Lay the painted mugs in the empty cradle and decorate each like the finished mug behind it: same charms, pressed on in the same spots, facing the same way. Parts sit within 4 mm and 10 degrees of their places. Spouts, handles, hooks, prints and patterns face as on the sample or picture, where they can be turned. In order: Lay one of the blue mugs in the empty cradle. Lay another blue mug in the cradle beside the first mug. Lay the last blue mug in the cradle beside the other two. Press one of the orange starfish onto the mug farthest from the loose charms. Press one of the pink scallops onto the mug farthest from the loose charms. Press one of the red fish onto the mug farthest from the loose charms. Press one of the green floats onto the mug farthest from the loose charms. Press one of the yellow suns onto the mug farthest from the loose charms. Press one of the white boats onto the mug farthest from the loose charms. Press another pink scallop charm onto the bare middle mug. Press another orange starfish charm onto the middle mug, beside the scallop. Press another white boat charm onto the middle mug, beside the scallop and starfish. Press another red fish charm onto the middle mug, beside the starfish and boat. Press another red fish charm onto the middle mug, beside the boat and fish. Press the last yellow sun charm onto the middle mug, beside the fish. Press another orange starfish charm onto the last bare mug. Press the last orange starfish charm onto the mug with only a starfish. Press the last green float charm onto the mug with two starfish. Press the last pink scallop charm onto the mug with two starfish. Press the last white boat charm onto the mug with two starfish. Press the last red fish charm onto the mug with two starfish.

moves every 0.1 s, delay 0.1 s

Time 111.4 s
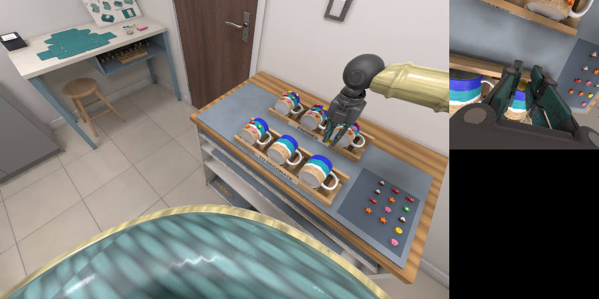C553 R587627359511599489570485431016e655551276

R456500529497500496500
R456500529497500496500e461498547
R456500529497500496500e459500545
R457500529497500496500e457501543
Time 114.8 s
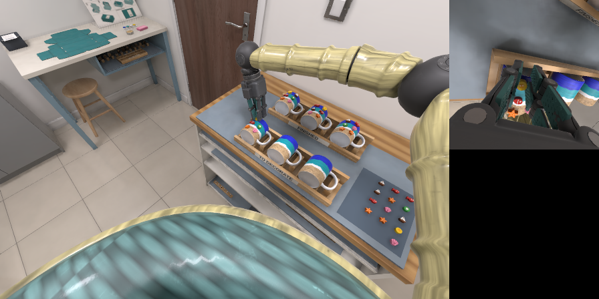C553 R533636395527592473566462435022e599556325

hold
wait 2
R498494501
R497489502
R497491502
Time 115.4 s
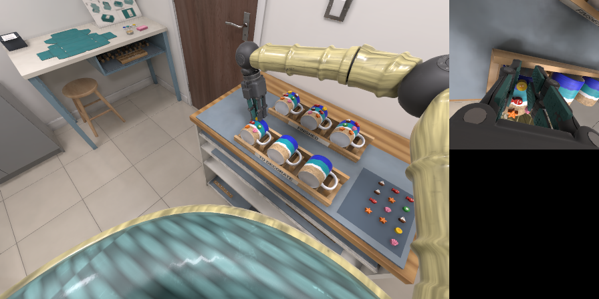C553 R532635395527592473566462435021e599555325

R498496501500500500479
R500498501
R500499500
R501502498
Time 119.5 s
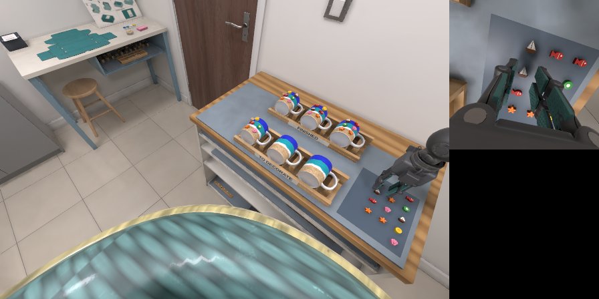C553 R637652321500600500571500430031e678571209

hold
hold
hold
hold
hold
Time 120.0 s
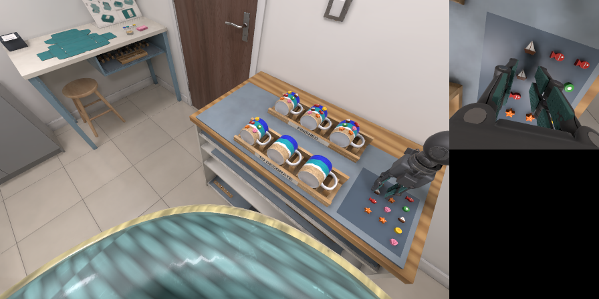C553 R637654320500600500571500430031e678571209

R499499501
hold
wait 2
R501500503500500500495
R503502505
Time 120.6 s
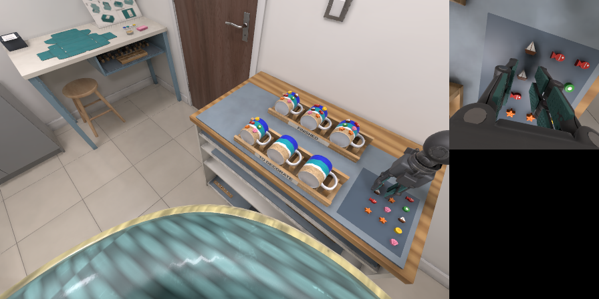C553 R637653321500600500571500430031e678571210

R505507507
R505511507
R504510505
R501508502
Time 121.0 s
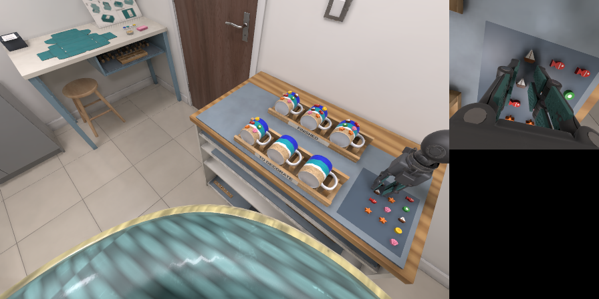C553 R639657324500600500571500430026e678571212

hold
hold
R499501500500500500474
hold
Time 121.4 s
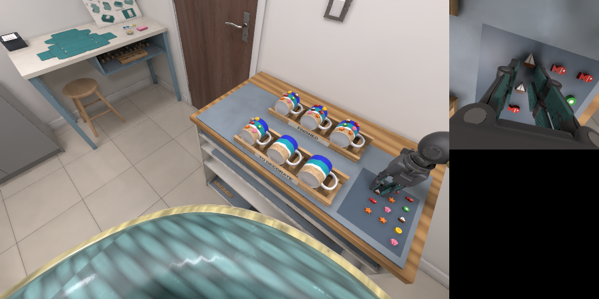C553 R639658324500600500571500430026e678572213

hold
hold
hold
R499496500
R498489501
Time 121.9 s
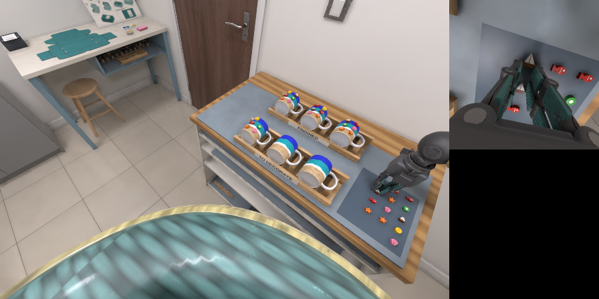C553 R639658324500600500571500430019e678572213

R494478504
R488469507
R481462512e499488511
R475460516500500500500
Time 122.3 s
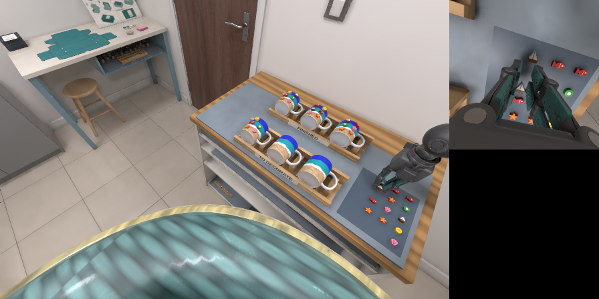C553 R636648326500600500571500430019e678567215

R470461520
R467464522501500501500
R463470525502500503500
R459479526503500504500
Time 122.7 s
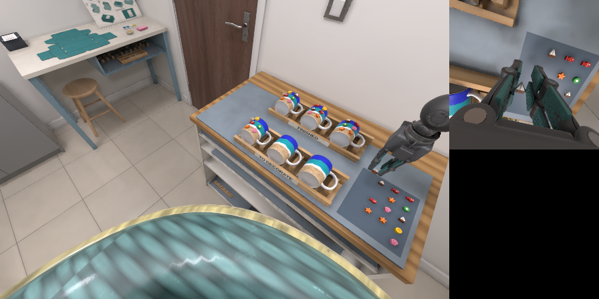C553 R623632334499600501571501430019e676560227

R457488528504500504500e493497534
R455494529505500504500e492501535
R455499529505500505500e491502535
R454500530505500506500e490502535
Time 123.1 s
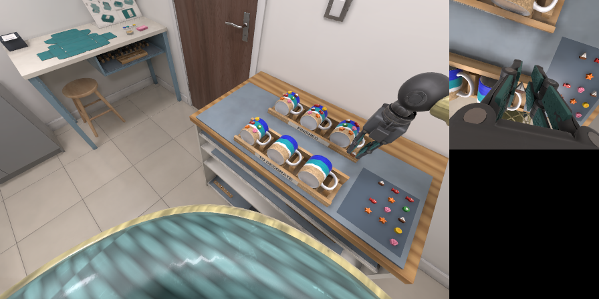C553 R604627346494600507571509430019e672558243

R454501530505500506500e490504534
R455501530505500505500e489505534
R455501530506500505500
R454501530506500505500
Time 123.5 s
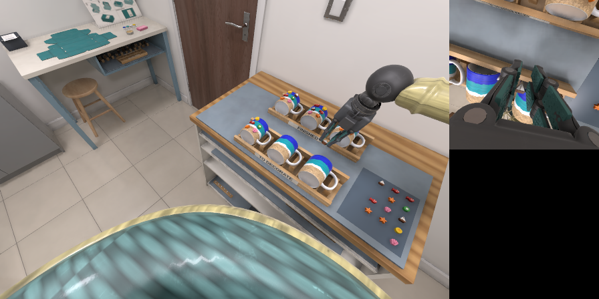C553 R585627359486598513570519431019e666560258

R454501529506500505500
R455501530505499505500
R455501530505499505500e482511535
R455501530506500506500e482510532
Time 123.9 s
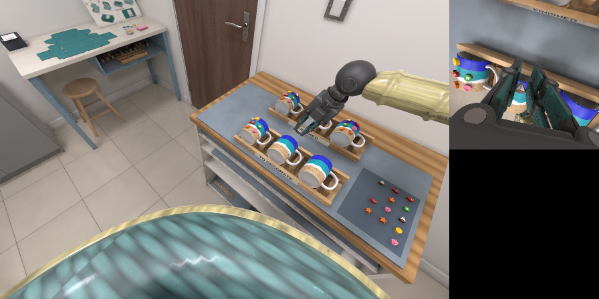C553 R565627372479596520569529433019e659562274

R456502529506501506500e481510531
R459502527505500505500
R468509522504500503500
R480515516503500502500
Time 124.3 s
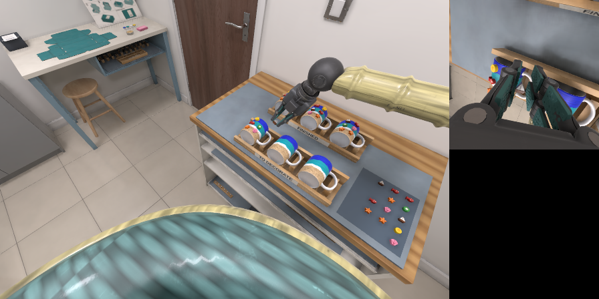C553 R547629384472592526566538435019e650565287

R490514509
R497510504
R498506501
hold
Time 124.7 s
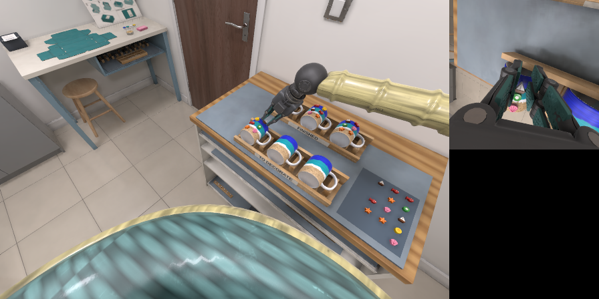C553 R543634387471592528565540436019e648568290

R500500500
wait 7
R500500499
hold
R500500500
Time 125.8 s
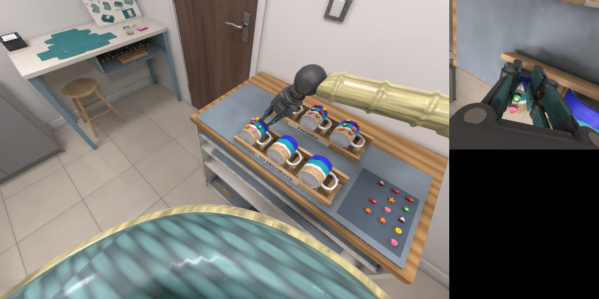C553 R543634387471592528565540436019e649568290

hold
hold
R499502501
R499503502
R498504503
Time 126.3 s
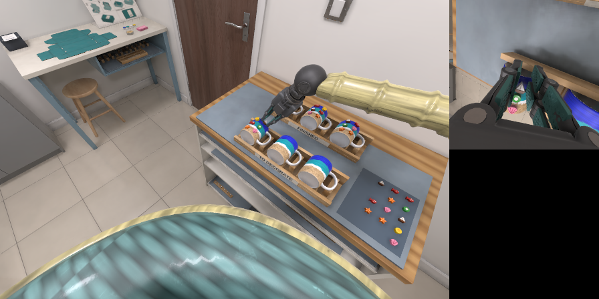C553 R543635387471592528565540436019e648568290

R498504502
R499504502
R500503501
R500502501
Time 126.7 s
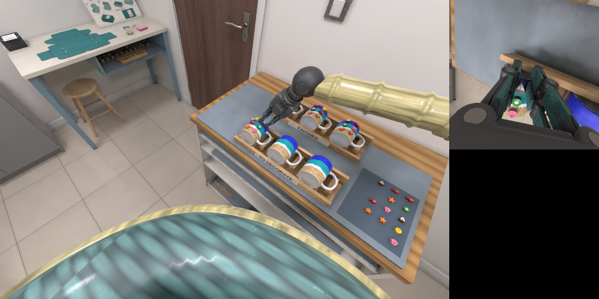C553 R542637388471592528565540436019e648569291

hold
hold
R500500500
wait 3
R500500500500500500510
R500500500500500500505
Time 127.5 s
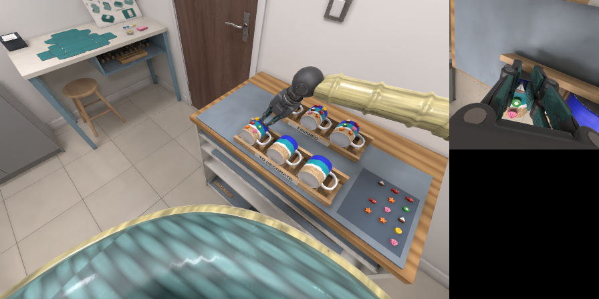C553 R542637388471592528565540436019e648569291

hold
hold
hold
hold
R501495499
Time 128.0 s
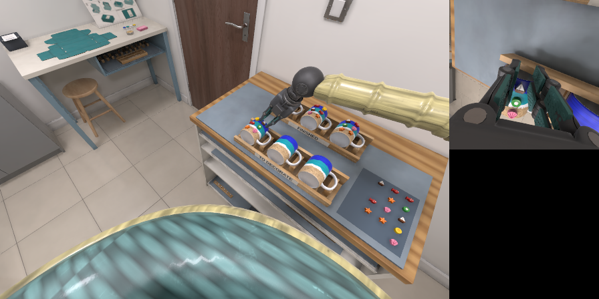C553 R542637388471592528565540436024e648569291

R502491497
R502492497
R500496499500500499476
hold
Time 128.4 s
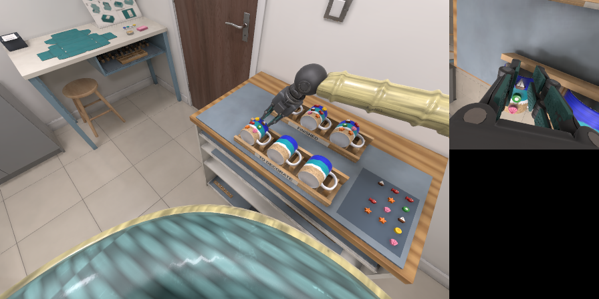C553 R543634388472592528565540436023e648567290

R498501501499500499500
R498504501
R498506502499500499500
R498507502
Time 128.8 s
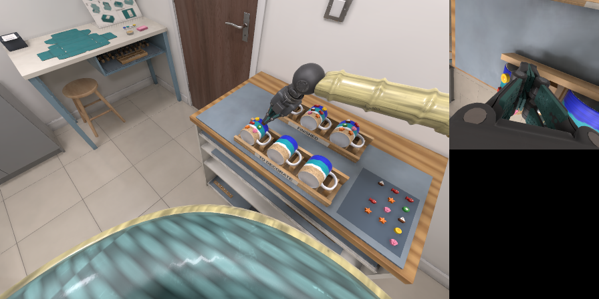C553 R542635388473592527566538435000e647567291

R498506502
R498507501500500500500
hold
hold
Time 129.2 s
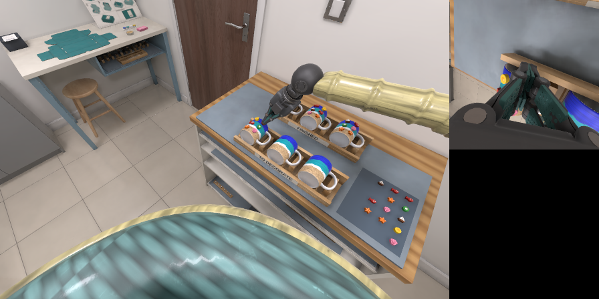C553 R542635388472592527566539435000e647568292

R501498499
R504490496
R511480490500500499500
R519477482499500499532
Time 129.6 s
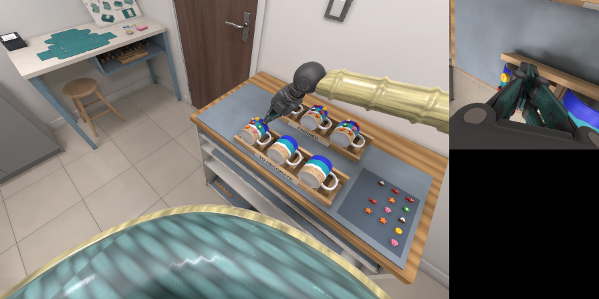C553 R544631386473593527566538435000e649565289

R529484474497500497500e519491474
R538495468495500496500
R542500465495500496500
R542500464495500495500
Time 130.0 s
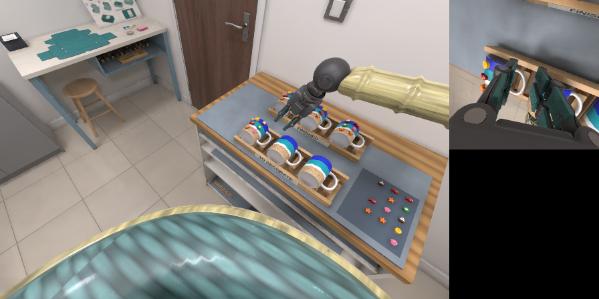C553 R559628373478595522568532433032e658561275

R542500464495500495500
R542501464494500495500e519495462
R542500464494500495500e518499462
R542500464494500495500
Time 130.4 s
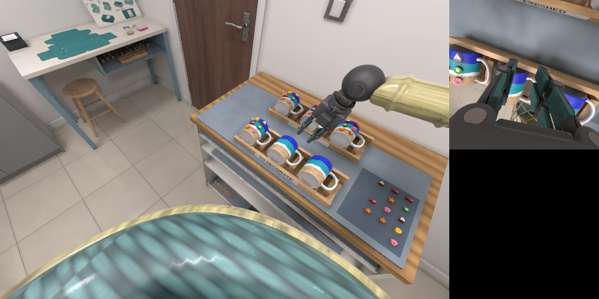C553 R577627358484598515569522431032e666559259

R542500464495500495500
R542501464495500495500
R543500464494500495500
R542501464494500495500e511499459
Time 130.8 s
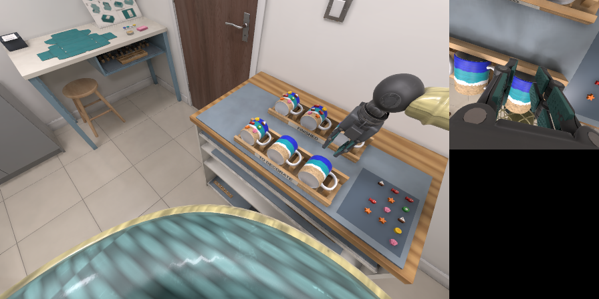C553 R596628343491599509571512430032e672558241

R542502464495500495500e510503458
R542504464495500495500e509505458
R541510464496500496500e507507458
R540516466496500496500e507510457
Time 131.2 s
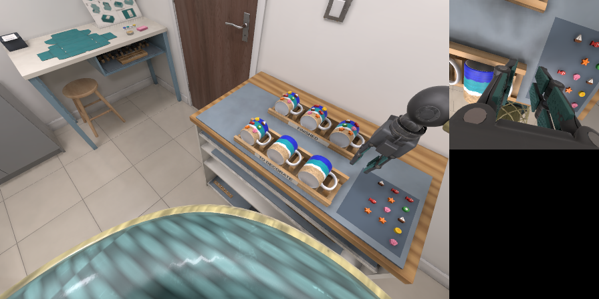C553 R614630328497600503571504430032e676560222

R539522468
R536527469
R534530471499500499500
R532531473
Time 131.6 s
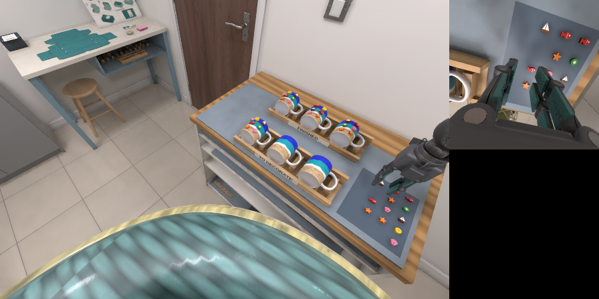C553 R628639316499600501571501430032e678564208

R528530477
R522527481
R513520489
R505514496
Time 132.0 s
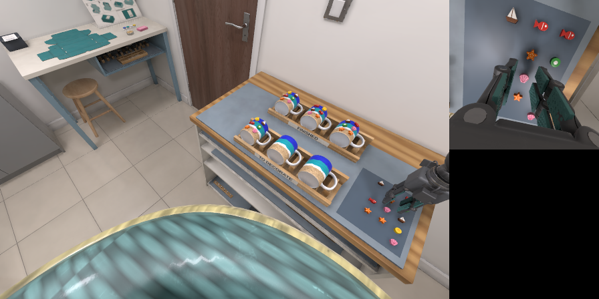C553 R639652306499600500571501430032e677570194

R500506500
hold
R499499500
hold
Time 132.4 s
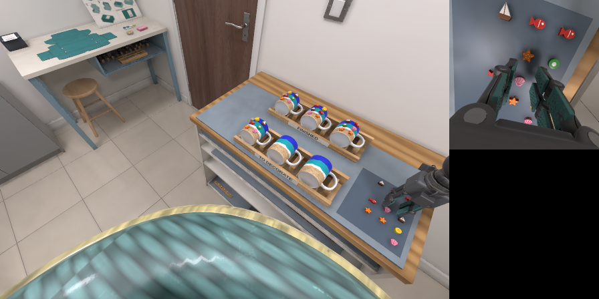C553 R640654306500600500571500430032e678571194

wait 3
R499500501
hold
hold
R499499500
hold
R498502500
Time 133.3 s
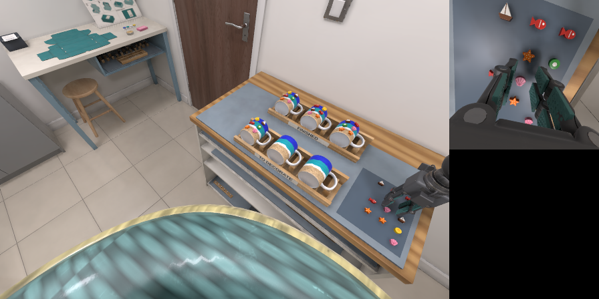C553 R639654306500600500571500430032e678571194

R497507500e500505503
R497510501e501505502
R498511501e500506504
R499509500
